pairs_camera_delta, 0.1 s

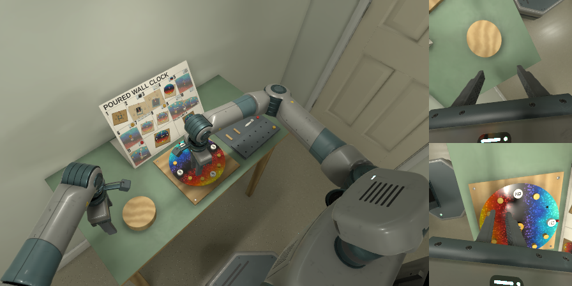R -71 103 1035, -8 58 81, -49 -73 47, 25. L -327 232 820, -8 58 81, 36 78 -52, 80. Base. Camera 980, 8 -58 -81

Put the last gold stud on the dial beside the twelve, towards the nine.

R: position x=+51 y=-31 z=+28 rotation rx=-0.1 ry=+0.2 rz=-0.1 | L: position x=+1 y=-1 z=+0 | base forward=+0 left=+0 turn_left=+0.0
